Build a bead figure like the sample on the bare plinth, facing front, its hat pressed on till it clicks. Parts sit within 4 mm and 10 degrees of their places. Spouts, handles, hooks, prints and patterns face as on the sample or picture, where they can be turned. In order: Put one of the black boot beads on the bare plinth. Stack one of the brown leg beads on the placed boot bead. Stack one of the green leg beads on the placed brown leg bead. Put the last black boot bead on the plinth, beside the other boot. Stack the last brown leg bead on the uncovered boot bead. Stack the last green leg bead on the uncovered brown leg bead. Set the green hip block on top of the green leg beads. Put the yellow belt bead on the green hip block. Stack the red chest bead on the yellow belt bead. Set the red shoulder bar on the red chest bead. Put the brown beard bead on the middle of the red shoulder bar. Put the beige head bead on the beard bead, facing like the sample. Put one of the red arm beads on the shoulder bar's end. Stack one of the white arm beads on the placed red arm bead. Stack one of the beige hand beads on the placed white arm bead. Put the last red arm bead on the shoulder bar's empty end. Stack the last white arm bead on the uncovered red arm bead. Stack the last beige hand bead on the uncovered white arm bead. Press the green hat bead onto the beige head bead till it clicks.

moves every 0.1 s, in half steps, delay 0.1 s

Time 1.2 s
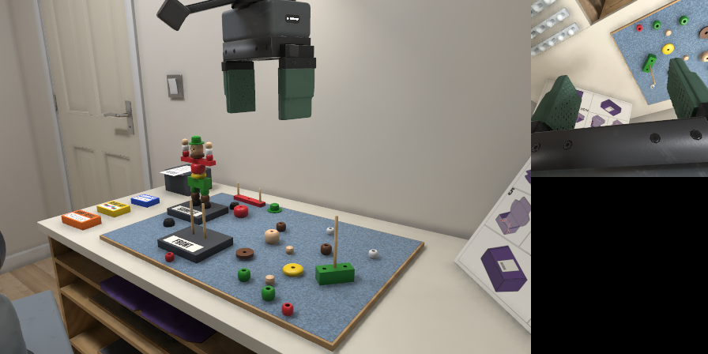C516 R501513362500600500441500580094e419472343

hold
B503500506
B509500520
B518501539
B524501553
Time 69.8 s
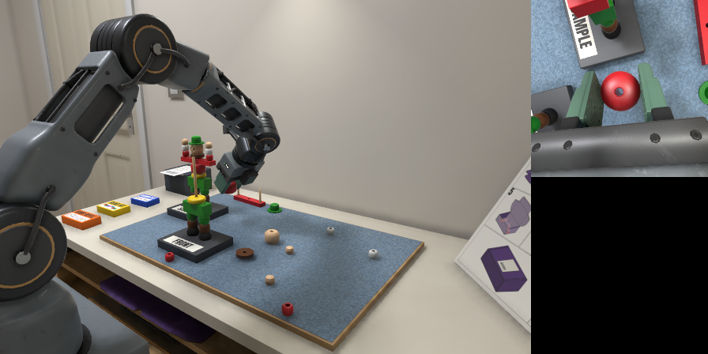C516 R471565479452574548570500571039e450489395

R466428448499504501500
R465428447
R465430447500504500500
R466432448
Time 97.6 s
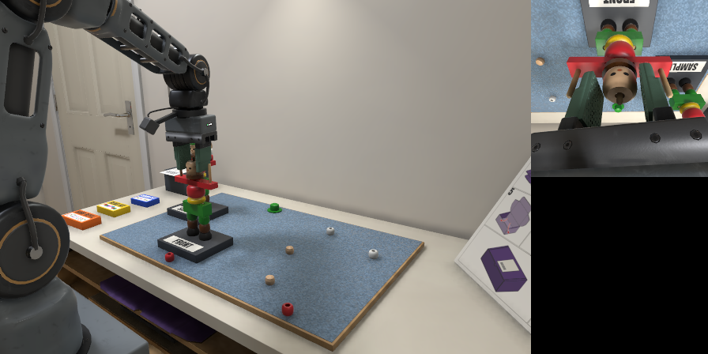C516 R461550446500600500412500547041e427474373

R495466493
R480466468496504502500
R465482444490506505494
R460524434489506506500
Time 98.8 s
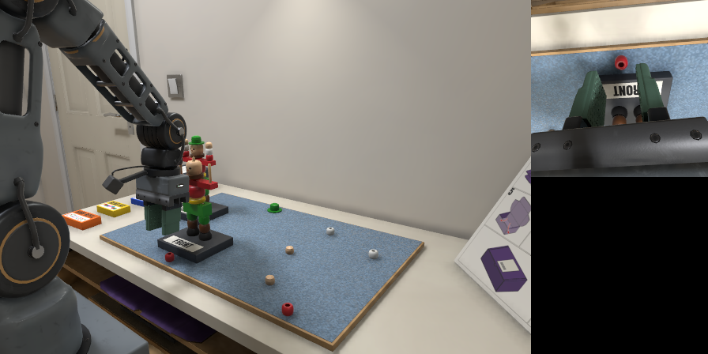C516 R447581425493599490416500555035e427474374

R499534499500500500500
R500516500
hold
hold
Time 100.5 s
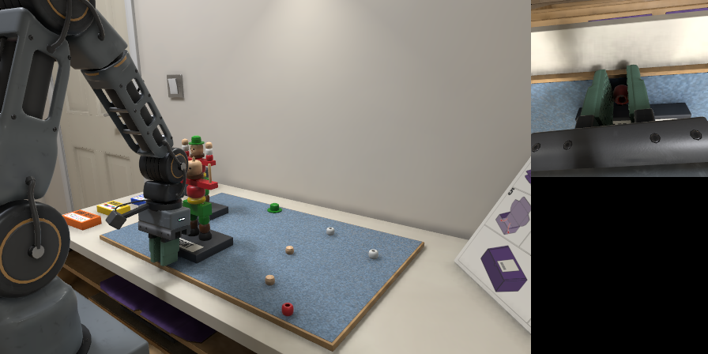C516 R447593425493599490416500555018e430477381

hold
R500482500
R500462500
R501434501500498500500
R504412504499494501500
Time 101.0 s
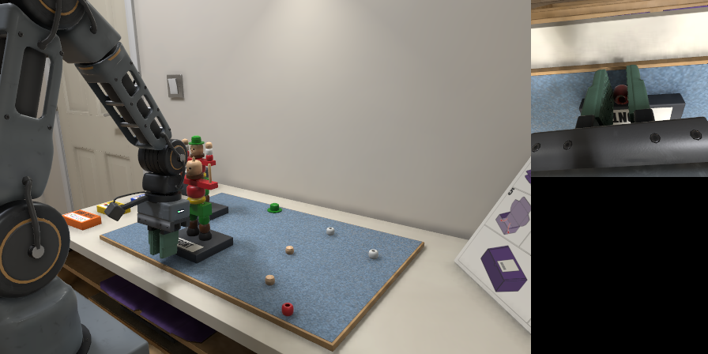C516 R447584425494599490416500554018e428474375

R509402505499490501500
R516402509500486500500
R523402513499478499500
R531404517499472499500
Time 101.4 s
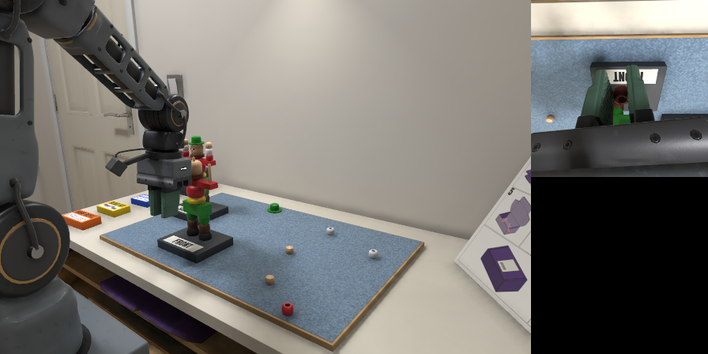C516 R450562427495599489410500544018e423472364

R538410524500464500500
R545418527499454501500
R553432531497448500500
R554450533499448499500
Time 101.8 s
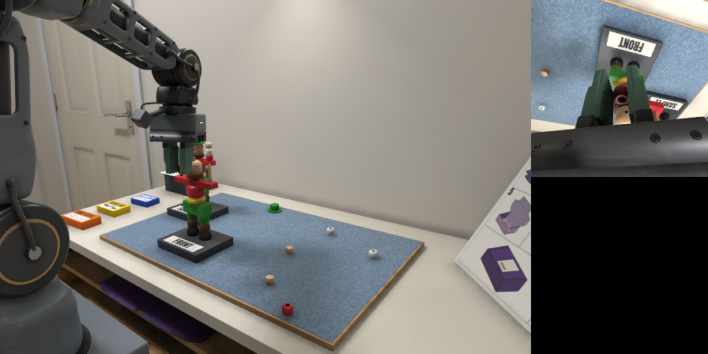C516 R459544432498599488401500513018e424472365

R550472531500450500500
R542490528500458500500
R529504518501472499500
R516510509501484499500
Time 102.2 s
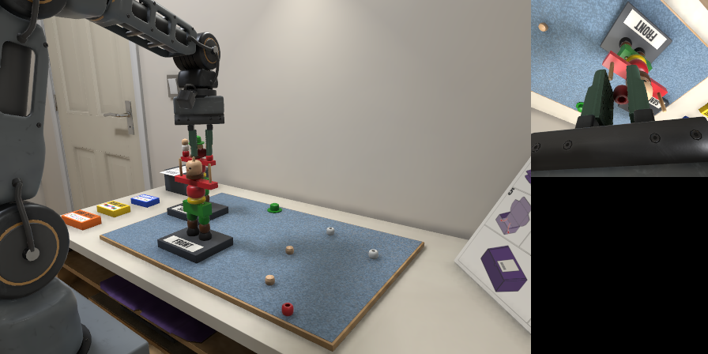C516 R468541438502599488402500483018e428474371

R507508504
R503504503
R500500500500500500500
hold
R501500499
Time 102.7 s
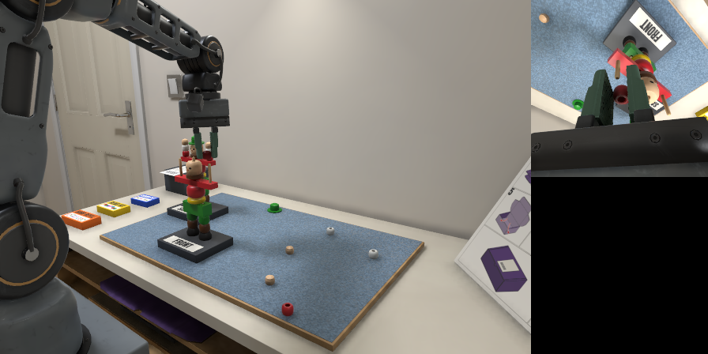C516 R469542438502599488402500480018e429474372

R505504491
R508506483
R506508487
R503510494
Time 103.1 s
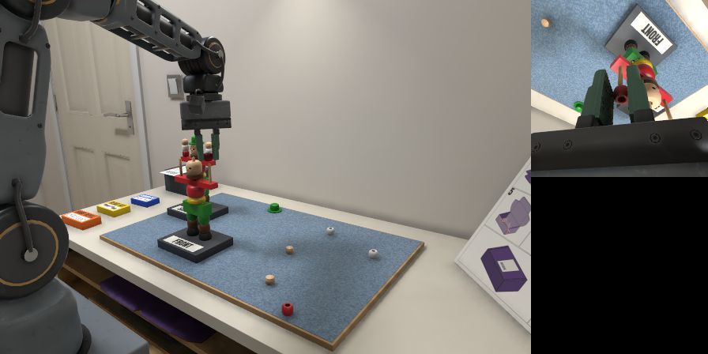C516 R471543436502599488402500480018e428474371

R501510499
R500514500
R500524500
R500532500
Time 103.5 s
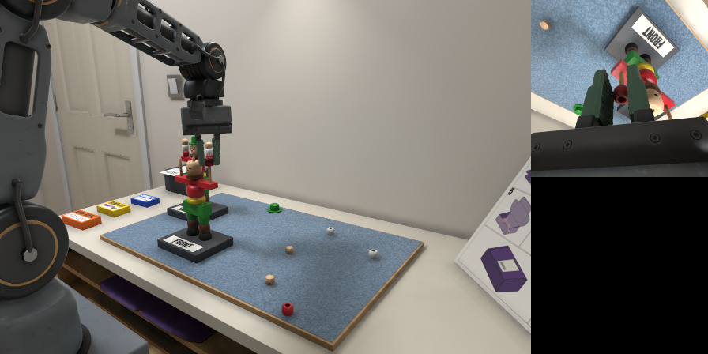C516 R471547436502599488402500480018e429474372

R500534500
R500534500
R500524500
R500510500500500500510
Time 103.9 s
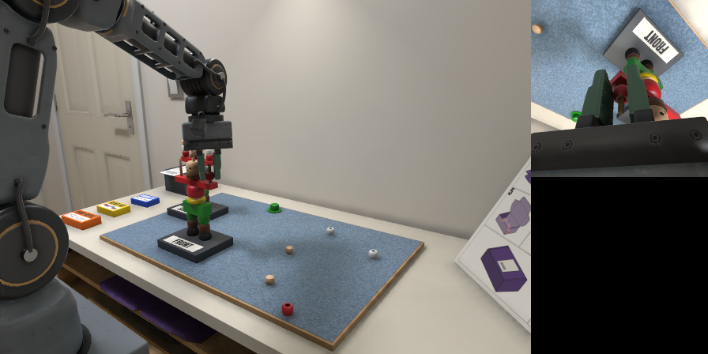C516 R471553436502599488402500480018e430474373

R500502500500500500508
hold
R500500500
hold
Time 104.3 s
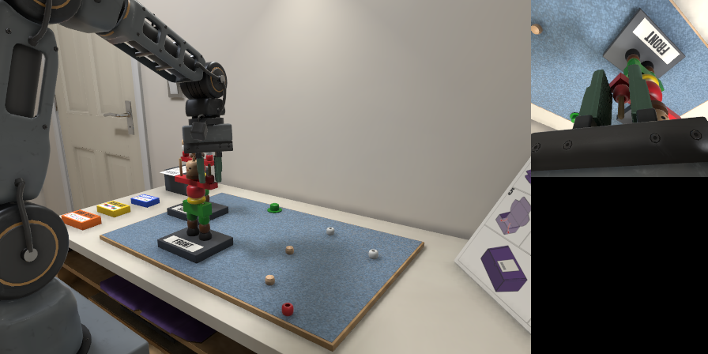C516 R471554436502599488402500480026e430474374

hold
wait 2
R500482500
R503462500
R514442496
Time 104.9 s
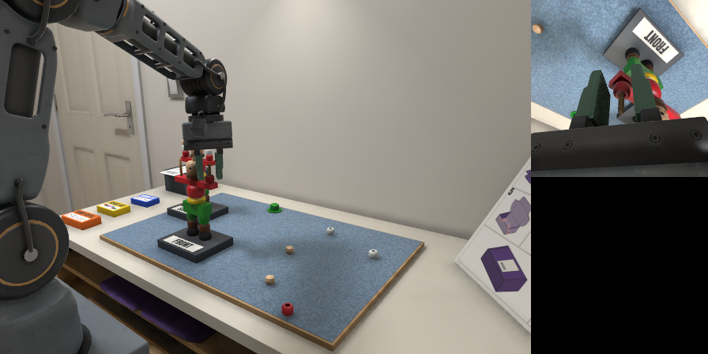C516 R471550436502599488402500480026e429474372

R531436496
R561468493500498500500
R589508488500496500509
R600534488
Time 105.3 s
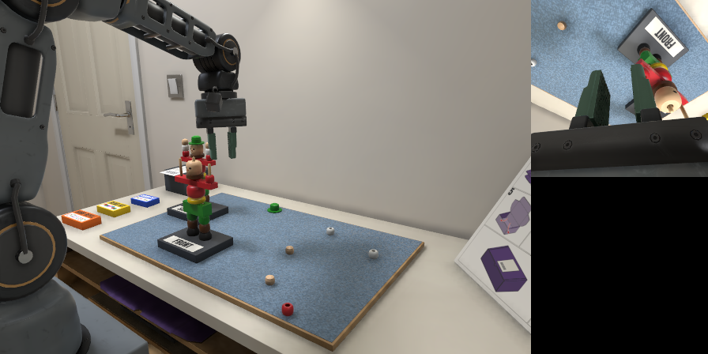C516 R484543434502599488402500478026e433475374

R597542488500498500500
R594548488500496500500
R593552487
R593554487500498497500
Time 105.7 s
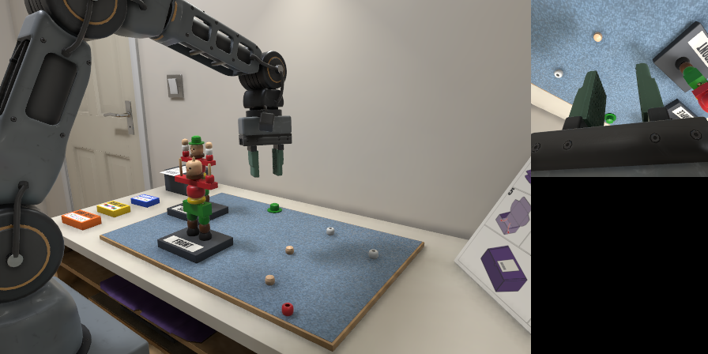C516 R505553431502599488403499476035e445480381

R591554488500496497500
R593558490
R591558488500498500500
R589558488501496499500
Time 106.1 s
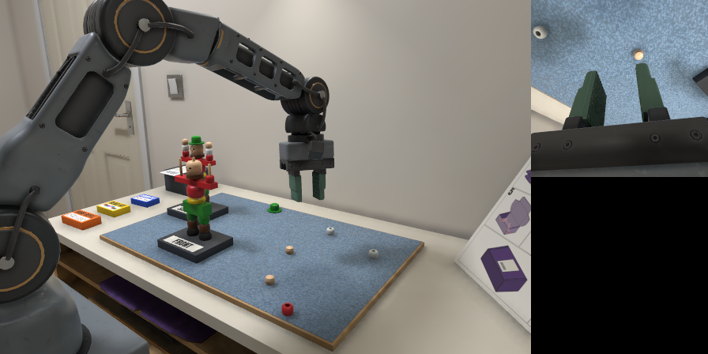C516 R525565429502599488403499474035e460490386

R589560488
R589562488
R587562490499498499500
R577558492499496499500
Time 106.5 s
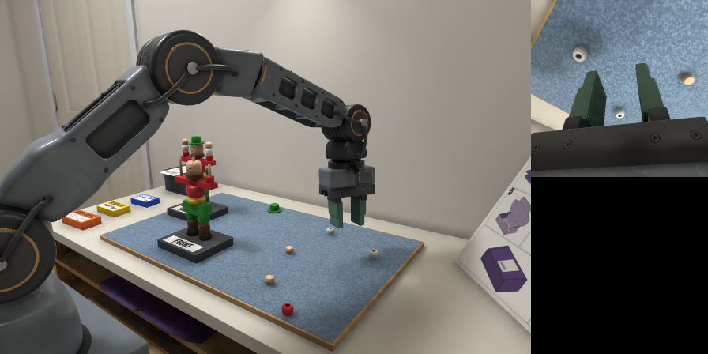C516 R544578426503599488404499472035e474504389

R563552493
R544538494
R525526499
R510512501
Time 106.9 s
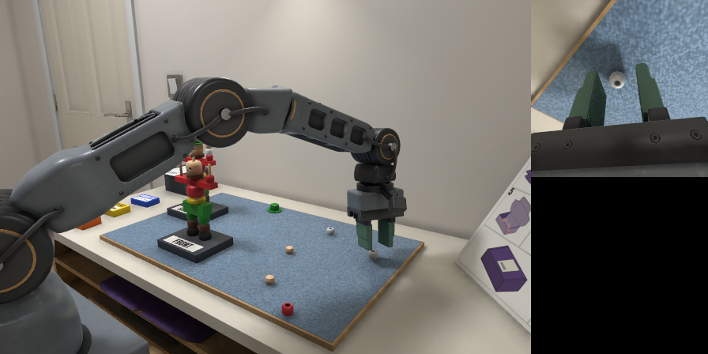C516 R554586425503599488404499471035e482516390

R503504500
hold
hold
R500508500
R500516500
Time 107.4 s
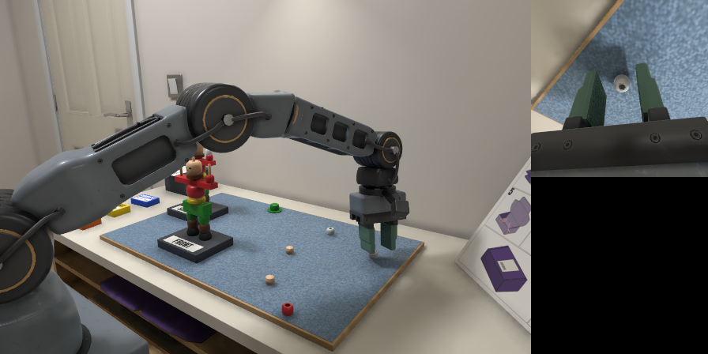C516 R555587425504599488404500471035e482517390

R500522500
R500520500500500500479
R499516501
R501508501
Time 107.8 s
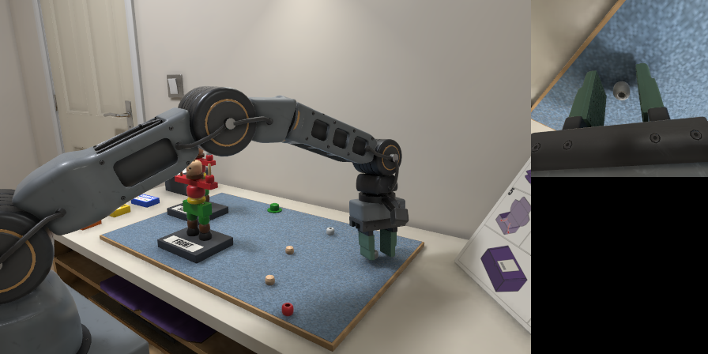C516 R555591425503599488404500471035e482518391

R501502501
R500500500
hold
hold
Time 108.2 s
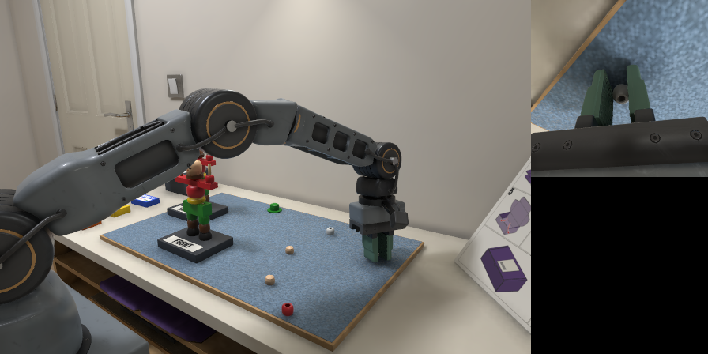C516 R555592425504599488404500471018e483519391

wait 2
R494484500500498500500
R485464502
R461442505500496500500
R437430510500494500500
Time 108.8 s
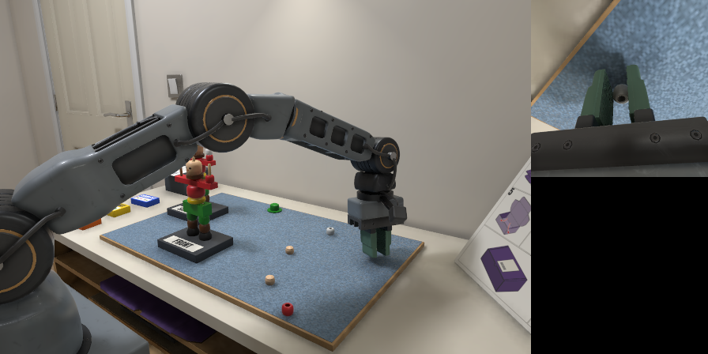C516 R552587425504599488405500470018e479511390

R420426514500494500500
R413432513500492503500
R410438513500492503500
R407440513500492500500
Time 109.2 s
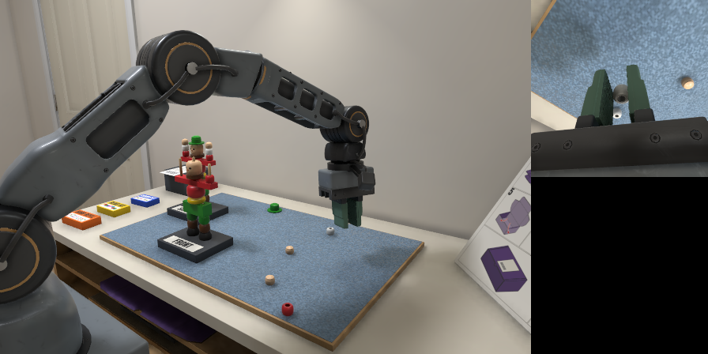C516 R535572428504599489406500465018e465494387

R406444515500492500500
R405446516499492501500
R403448515499492501500
R400448515500492503500
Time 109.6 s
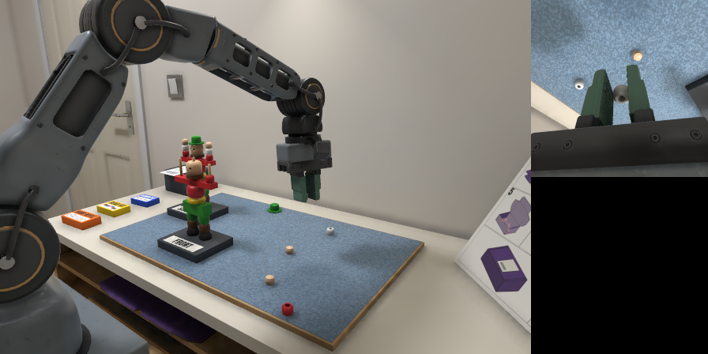C516 R511558432506599489409501458018e449482383

R403450515500492503500
R405452516499492501500
R399454517499490501500
R400456515499490501500
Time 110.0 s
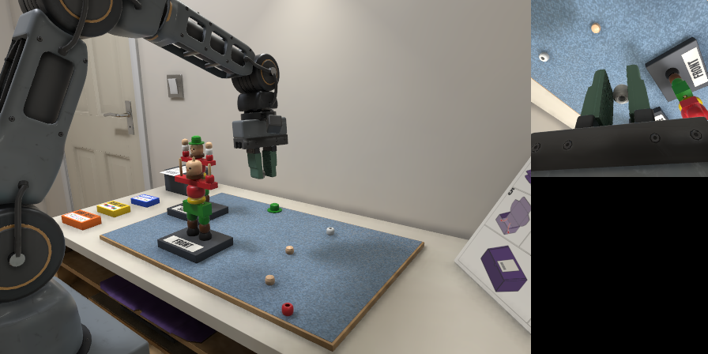C516 R493548434506599489412500453018e436476376

R409462515501492501500
R421470513501494501500
R447482508499496501500
R468492506499498501500
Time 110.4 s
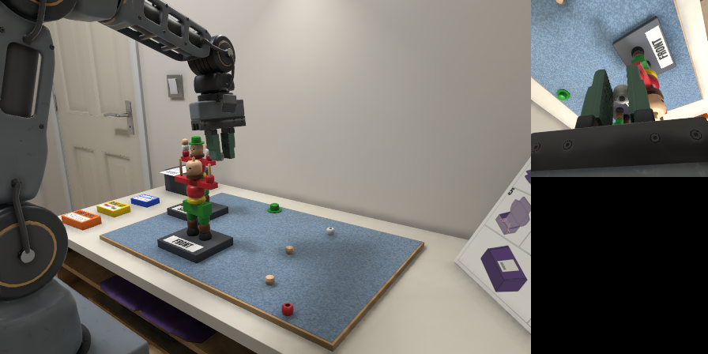C516 R474541437507599490414501448018e428474371

R486498504
R496498502
hold
hold
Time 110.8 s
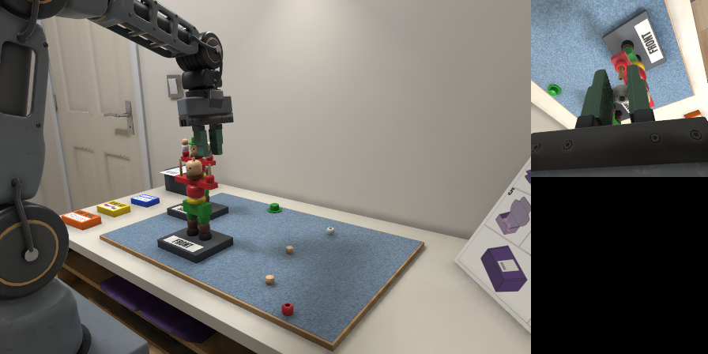C516 R471540438506599490415500448018e428473371

R503510497
R507518493
R505516494
R501510499
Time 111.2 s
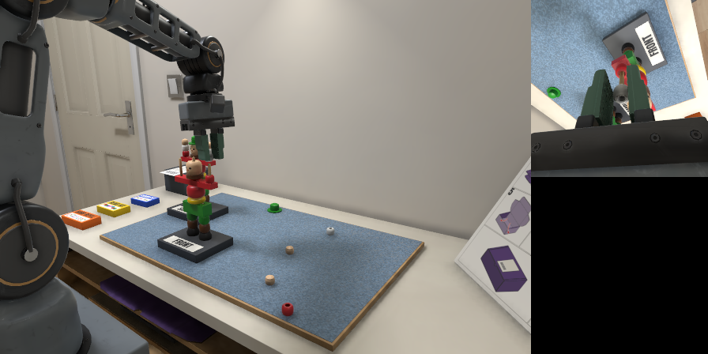C516 R472543437506599490415500448018e428473371

R500510500
R500514500
R500524500
R500530500
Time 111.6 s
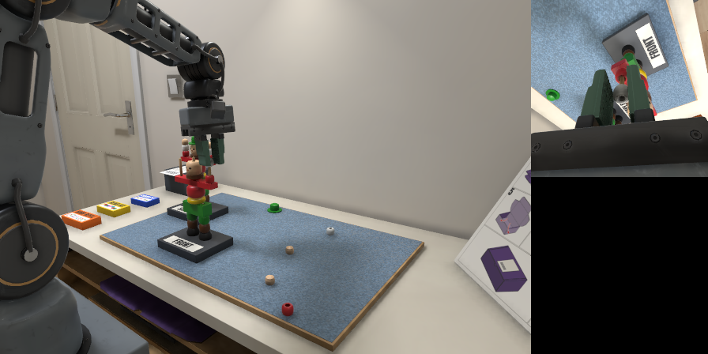C516 R472547437506599489415500448018e429474371

R500522500
R500510500500498500510
R500504500500498500508
hold
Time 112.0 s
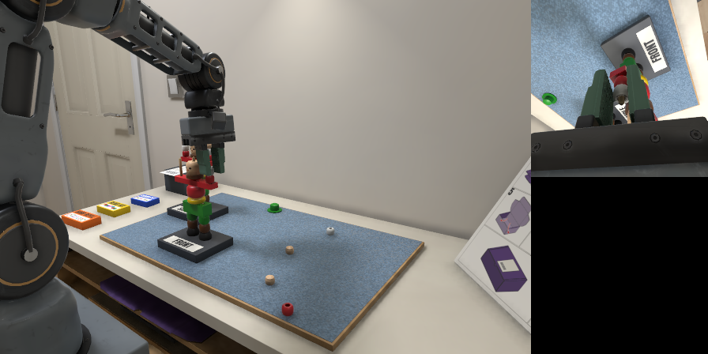C516 R472550437506599489415500447019e429474372

hold
hold
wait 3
R500480500
R506462500
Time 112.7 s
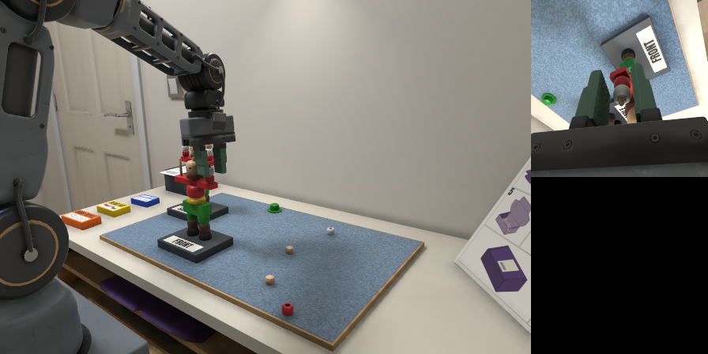C516 R472550437506599489415499447026e429474372

R528456496
R552466493500498500508
R568506491500496500500
R574550489500494500500
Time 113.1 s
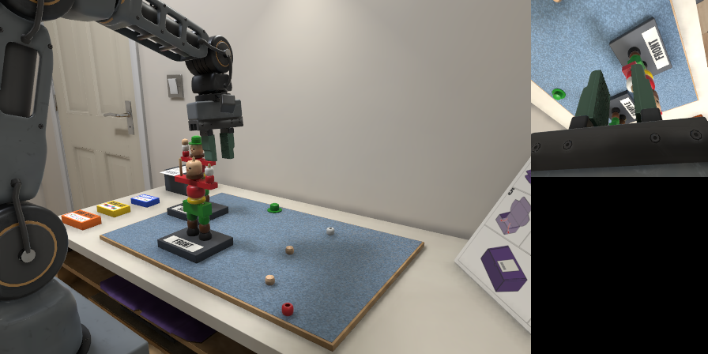C516 R480542436506599490416500446026e432474373

R573574491
R568580491501496499500
R562584491501496499500
R561586493500496500500
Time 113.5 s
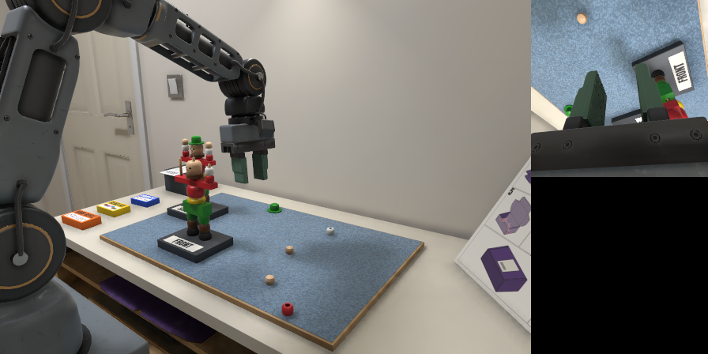C516 R495558433506599490418500443034e442479380

R559588494499496499500
R555586493500496497500
R549578493
R541568494501498499500
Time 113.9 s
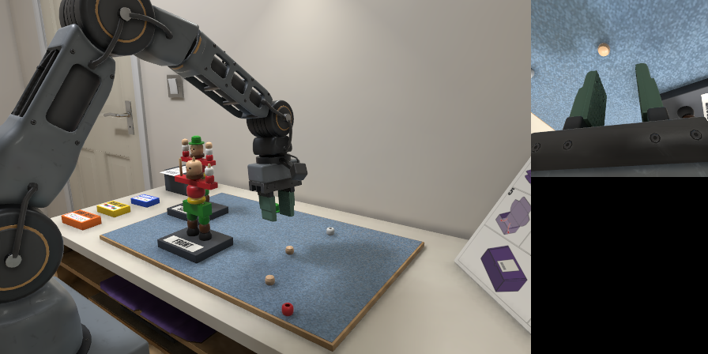C516 R508577432507599490419500441034e453486387

R527550497
R514530499500498500500
R506514500
hold
